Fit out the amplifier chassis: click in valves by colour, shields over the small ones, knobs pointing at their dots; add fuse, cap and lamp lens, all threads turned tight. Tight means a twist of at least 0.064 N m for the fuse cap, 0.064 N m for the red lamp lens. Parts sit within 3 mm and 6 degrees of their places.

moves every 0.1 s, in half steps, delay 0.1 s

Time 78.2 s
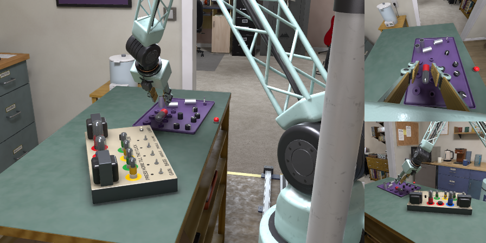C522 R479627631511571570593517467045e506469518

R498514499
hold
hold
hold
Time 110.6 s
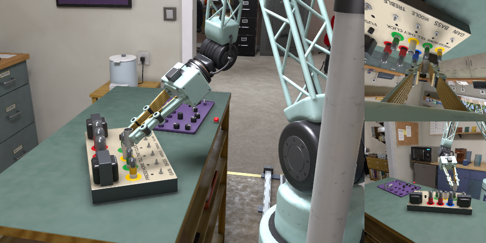C522 R467612511429557459550500413025e539452510

hold
R500512500504502502500
R500524500505502504500
R500530500
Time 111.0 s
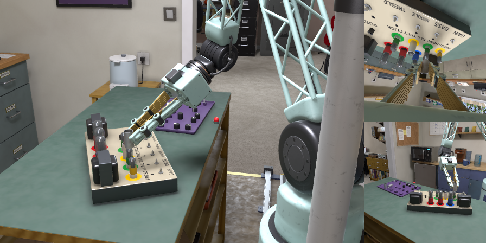C522 R467614511428557461549502413025e539452511

R500532500
R500536500501500498500
R500536500
R500532500
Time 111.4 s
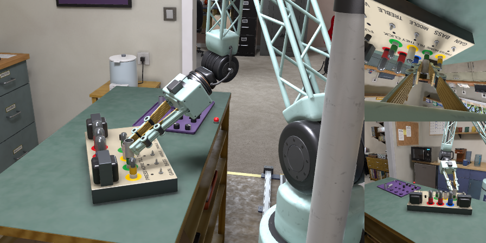C522 R467622511427557461549503413025e537458518

R501526498
R500520500
R500516500
R500514500
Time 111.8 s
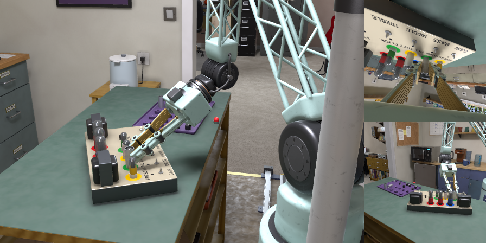C522 R467627511427557461549503413025e535462524

R500512500
R500510500
R500510500
R500510500
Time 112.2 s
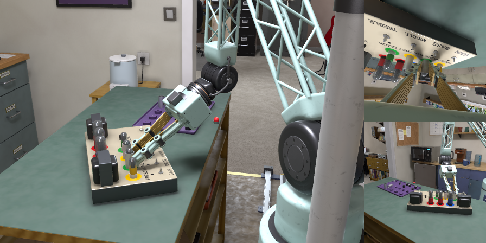C522 R467629511428557461549503413025e534465526

R500514500
R500516500
hold
hold
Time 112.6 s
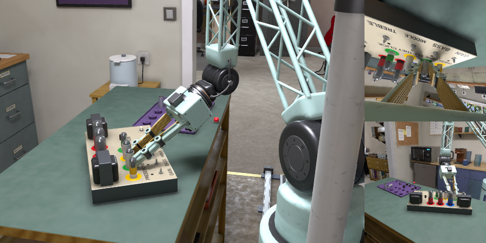C522 R467630511427555460549503413026e534466528

hold
R498506499
R498500499502500496510
R498500499502500496507
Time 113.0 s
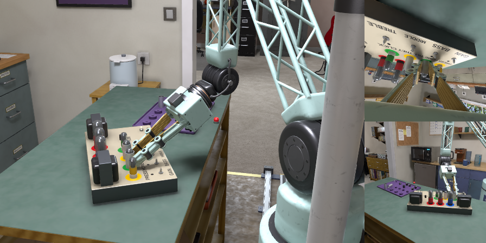C522 R467630511427556461549503413025e534466528

hold
hold
R500498500502500496500
R498494499508500486500
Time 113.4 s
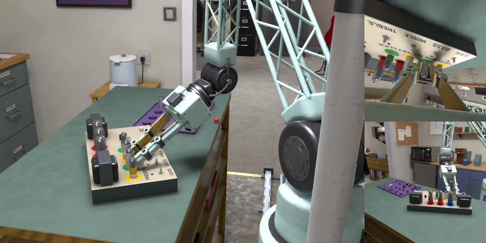C522 R467630511428557461549502413032e534465527

R495488496514500476500
R494484493517500468500
R493486497518500466500
R493484495520500467500
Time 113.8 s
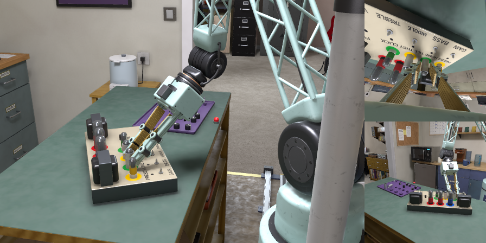C522 R466628510440573467549501413032e531455511

R493484495520500467500
R495484496520500467500
R494486498517500468500
R494486498516500472500
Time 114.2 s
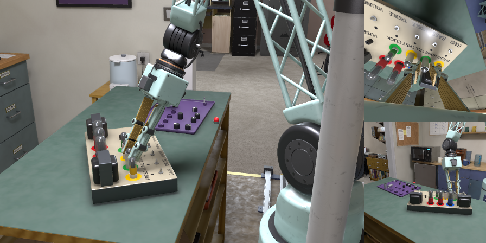C522 R464624510460589478550501413032e528444489

R494490498515500474500
R494490498514500476500
R495490496514500476500
R494488498513500477500
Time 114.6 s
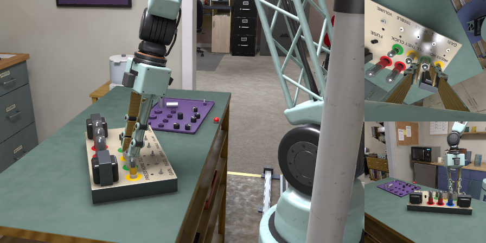C522 R463622509478597488550500413032e524440476

R494488498514502476500
R497488497513502473500
R497490497512500477500
R497496501508500486500
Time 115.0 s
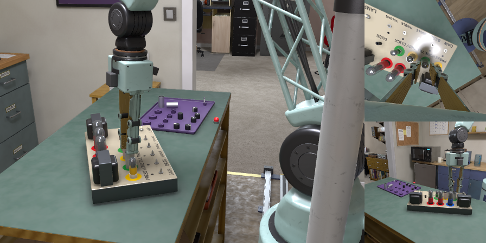C522 R462619508496600497550500413032e520439468

hold
hold
hold
R500500500500500500489
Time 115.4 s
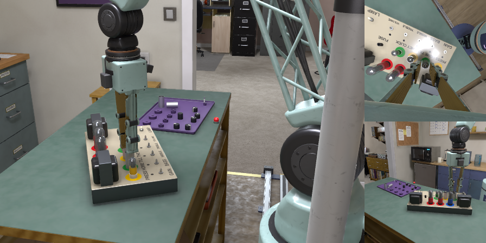C522 R462619509500600500549500413032e517439466

hold
hold
hold
hold
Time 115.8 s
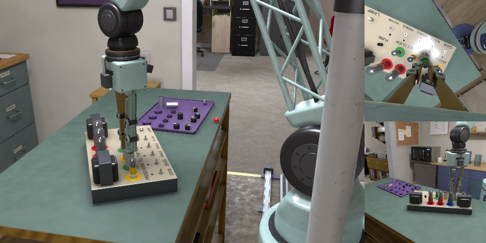C522 R462619509500600500550500413021e517439466

R500506500
R500512500
R500514500
R501514498
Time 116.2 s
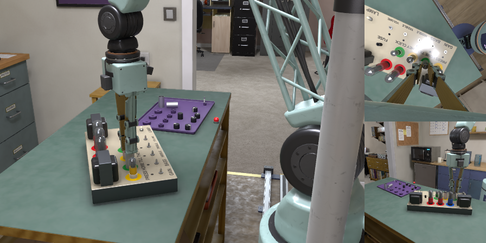C522 R462620509500600500550500413021e516440467

R501518498
R501522498
R501528498
R500532500
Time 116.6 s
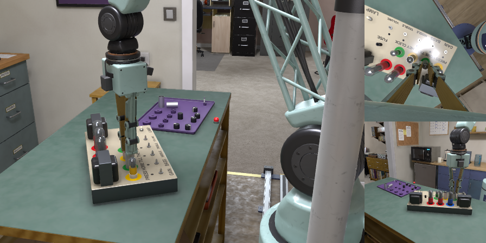C522 R462620509500600500549500413022e516440467

R500534500
hold
hold
R501516498
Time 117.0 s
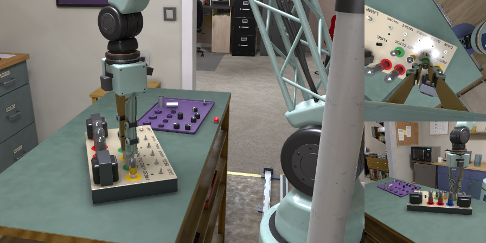C522 R462620509500600500549500413022e515440467

R501502498500500500513
R501496498
R503494499498500504500
R504500502493500512500
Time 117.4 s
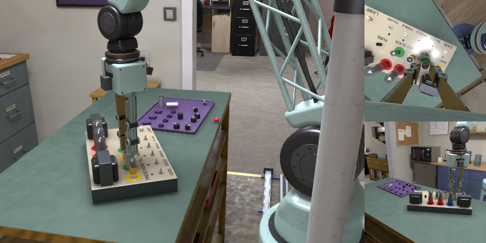C522 R462620509501600500549500413032e516440467

R506508502487500521500
R505510504486500524500
R507508505485500526500
R507510505485500526500
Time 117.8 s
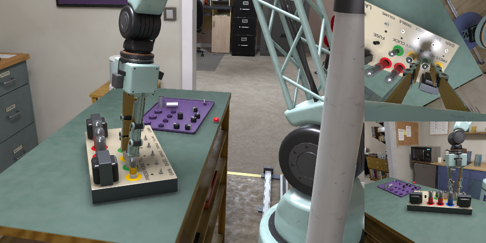C522 R463621509486599491550500413036e521439471

R507512505485500526500
R506512502486500524500
R505510504485500526500
R505512504482500529500
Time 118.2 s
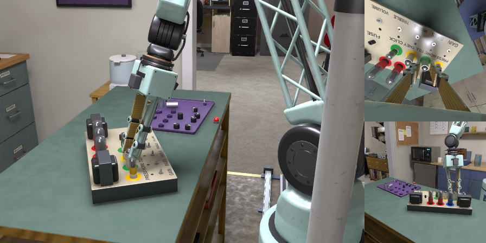C522 R464624510467593481550500413036e525441480

R506512507481500531500
R507514505481500531500
R507514503482500529500
R507512505484500530500
